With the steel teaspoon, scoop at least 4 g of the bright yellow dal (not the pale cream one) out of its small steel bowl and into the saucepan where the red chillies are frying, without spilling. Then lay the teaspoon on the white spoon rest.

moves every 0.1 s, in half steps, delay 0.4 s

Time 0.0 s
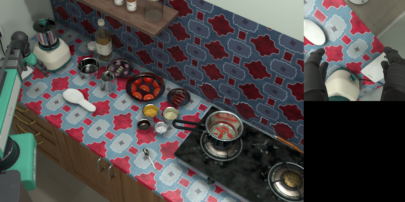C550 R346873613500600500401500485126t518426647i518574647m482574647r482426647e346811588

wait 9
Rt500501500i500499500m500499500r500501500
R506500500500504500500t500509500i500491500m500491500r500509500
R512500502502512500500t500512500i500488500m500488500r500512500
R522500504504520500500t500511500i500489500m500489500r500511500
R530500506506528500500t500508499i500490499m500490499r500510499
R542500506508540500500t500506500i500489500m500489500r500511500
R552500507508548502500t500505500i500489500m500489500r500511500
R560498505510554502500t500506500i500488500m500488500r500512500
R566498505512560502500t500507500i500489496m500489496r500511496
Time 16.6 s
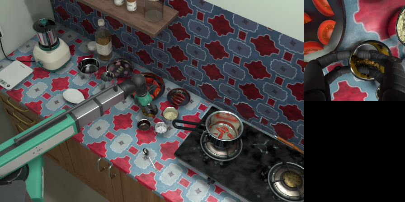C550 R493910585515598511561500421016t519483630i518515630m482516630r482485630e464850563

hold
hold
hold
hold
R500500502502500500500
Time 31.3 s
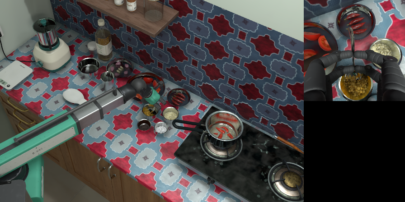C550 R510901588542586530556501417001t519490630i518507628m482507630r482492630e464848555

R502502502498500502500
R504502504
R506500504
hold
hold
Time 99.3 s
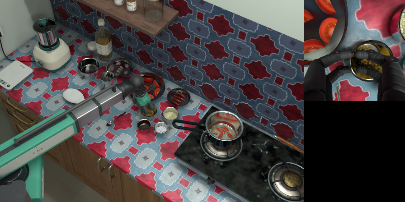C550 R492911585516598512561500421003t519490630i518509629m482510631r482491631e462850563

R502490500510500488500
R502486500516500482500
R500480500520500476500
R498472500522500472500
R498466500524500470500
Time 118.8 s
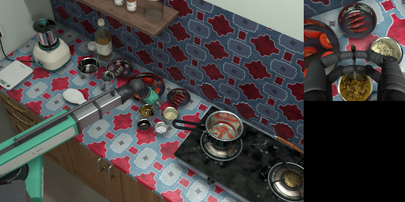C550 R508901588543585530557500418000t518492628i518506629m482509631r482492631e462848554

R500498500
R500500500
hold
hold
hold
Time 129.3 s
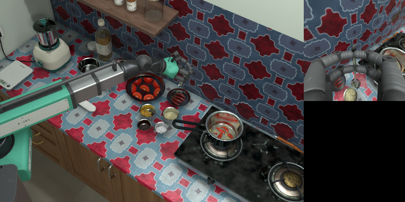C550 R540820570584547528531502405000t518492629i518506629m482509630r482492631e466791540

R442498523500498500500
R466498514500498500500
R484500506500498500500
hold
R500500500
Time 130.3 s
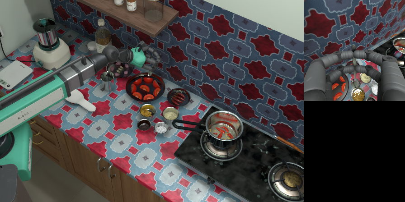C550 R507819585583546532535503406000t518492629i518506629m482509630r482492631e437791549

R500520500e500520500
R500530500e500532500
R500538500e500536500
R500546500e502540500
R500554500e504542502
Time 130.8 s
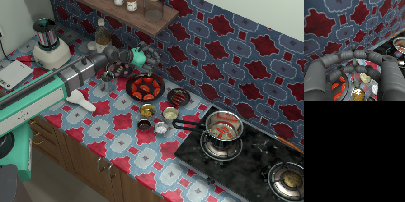C550 R507820585583546532535503406000t518492629i518506629m482509630r482492631e437792549

R500554500e504542502
R500548500e502542500
R500548500e500542500
R500548500e500542500
R500548500e500542500
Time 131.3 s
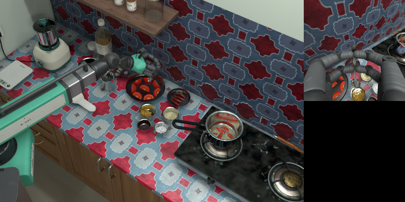C550 R507831585582547532535503406000t518492629i518506629m482509630r482492631e438802549

R500550500e502542500
R500550500e502542500
R500548500e500542500
R500548500e500542500
R500546500e500542500
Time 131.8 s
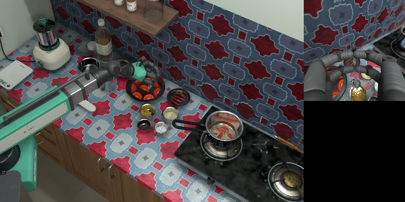C550 R507844585582547532535503406000t518492629i518506629m482509630r482492631e438815549

R500548500e500542500
R500550500e500542500
R500548500e500542500
R500548500e500542500
R500548500e500542500
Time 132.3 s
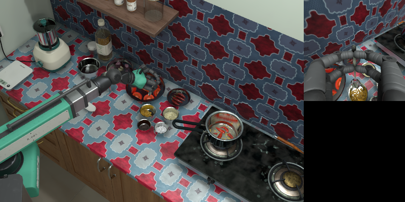C550 R507856585582547532535503406000t518492629i518506629m482509630r482492631e438827549

R500548500e500542500
R500544500e498542498
R500536500e496542498
R500526500e496530498
R498512500e498516498
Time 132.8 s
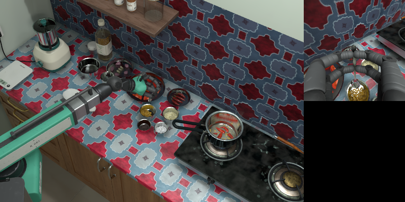C550 R507869585582548532535503406000t518492629i518506629m482509630r482492631e438840549

Re498504500
R500500500
hold
hold
R508518502496500508500
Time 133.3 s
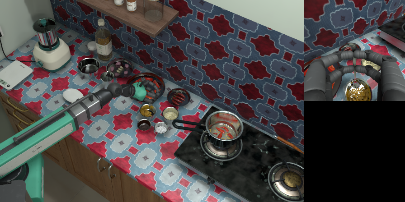C550 R507877585583546532535503406000t518492629i518506629m482509630r482492631e437849549

R516536504492500518500
R522550506488500526500
R524556506488500530500
R522554508488500532500
R516548508488500530500
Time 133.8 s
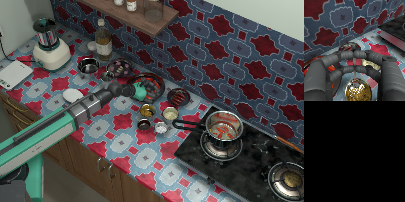C550 R508879585581549532535502406000t518492629i518506629m482509630r482492631e439849549

R512540506490500526500
R508534502492500522500
R502526500492500518500
R496518500494500514500
R492510496498500508500
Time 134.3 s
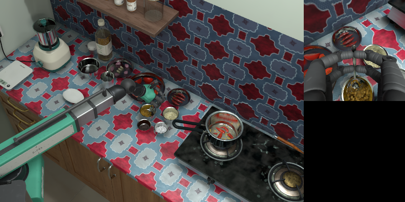C550 R513893587565572525535501406000t518492629i518506629m482509630r482492631e454849556

R488502494
R486500494
R488500496
hold
hold
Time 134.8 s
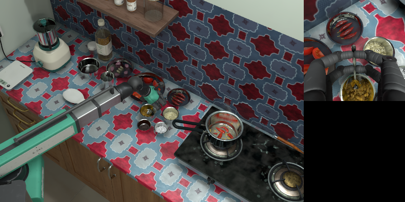C550 R513900586553582521535501406000t518492629i518506629m482509630r482492631e460849558

hold
hold
R498500500
R496500500
R492500496
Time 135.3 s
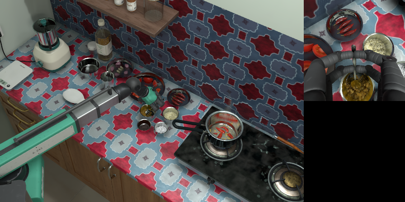C550 R511900586553582521535501406000t518492629i518506629m482509630r482492631e458849557

R488502494
R488500496500500500500
R490500498
R498500498
R506500502500500500500
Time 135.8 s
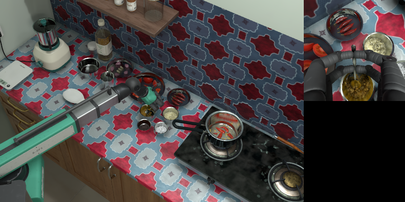C550 R510900585553582521535501406000t518492629i518506629m482509630r482492631e457849557

R512500504
R512500504
R502500500
R492500498
R488500496
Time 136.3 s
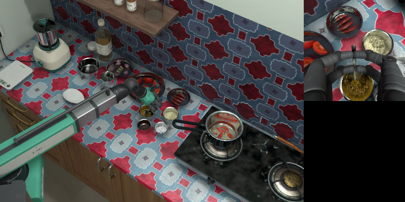C550 R508900585553583521535501406000t518492629i518506629m482509630r482492631e456849557

R488500496
R492500496500500500500
R496502498500500502500
hold
R502502500498500502500
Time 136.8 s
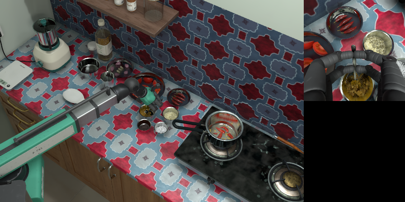C550 R508900585552583521535501406000t518492629i518506629m482509630r482492631e456849557

R504502502
R506500504
hold
R502498500
hold
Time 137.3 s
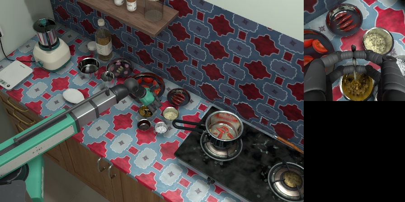C550 R507900584551583520535501406000t518492629i518506629m482509630r482492631e456849556

hold
hold
hold
hold
hold
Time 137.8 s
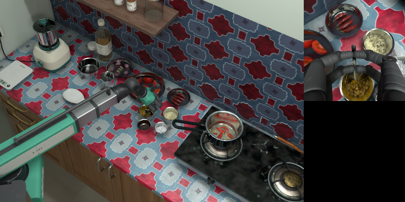C550 R508901585551584520535501406000t518492629i518506629m482509630r482492631e457849557

hold
hold
R500496500
R500488500e500488500
R502478500e500480498
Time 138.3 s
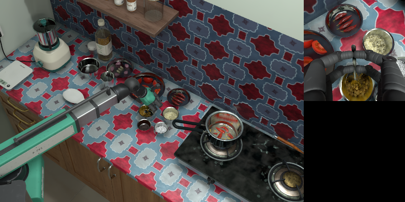C550 R508901585551584520535501406000t518492629i518506629m482509630r482492631e457849557

R500470500e500470498
R500460500e498464498
R500452500e496458498
R500444500e494456496
R500444500e492458496
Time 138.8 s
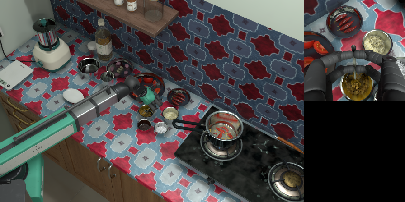C550 R508898585551584520535501406000t518492629i518506629m482509630r482492631e457847557

R500448500e498458498
R500448500e498458498
R500450500e498458498
R500450500e500458500
R500448500e498458498
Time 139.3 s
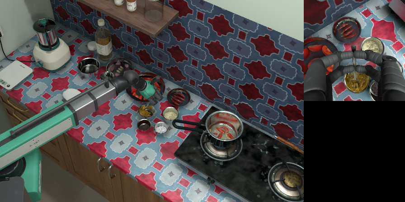C550 R508885585553583520535501406000t518492629i518506629m482509630r482492631e456835557

R500448500e496458498
R500448500e498458498
R500450500e498458498
R500448500e498458498
R500450500e498458498
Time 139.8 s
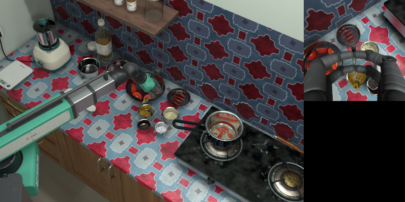C550 R508873585553582520535501406000t518492629i518506629m482509630r482492631e456822557

R500450500e498458498
R500450500e498458498
R500450500e498458498
R500448500e498458498
R500450500e498458498
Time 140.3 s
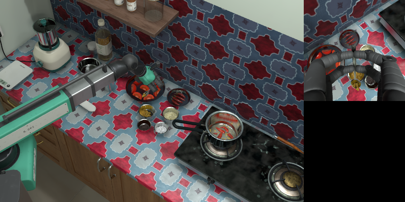C550 R508861585553583520535501406000t518492629i518506629m482509630r482492631e456810557

R500454500e502458500
R500464500e506460502
R500476500e504472500
R500488500e500488500
hold
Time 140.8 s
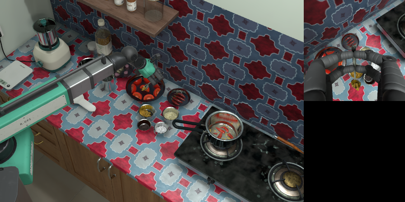C550 R508848585552583520535501406000t518492629i518506629m482509630r482492631e456797557

hold
hold
hold
R502502498500500502500
R506506498498500506500
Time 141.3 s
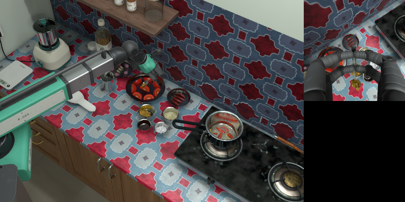C550 R508842585551584520535501406000t518492629i518506629m482509630r482492631e457791557

R512512496496502510500
R518516492494502514500
R528518488494502518500
R540520486492502520500
R554518481492502520500
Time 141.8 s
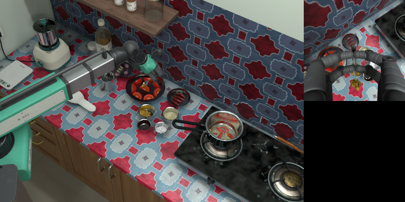C550 R508843584549585519535501406000t518492629i518506629m482509630r482492631e458791557

R564516477492504518500
R574512473494504516500
R580510471496502514500
R588508467496502512500
R592506467496502508500
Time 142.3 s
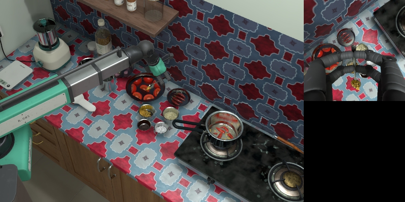C550 R518848581535593513532501405000t518492629i518506629m482509630r482492631e475791558

R594504465498502506500
R596502463498502504500
R600500461498502504500
R602500461500504502500
R604500459
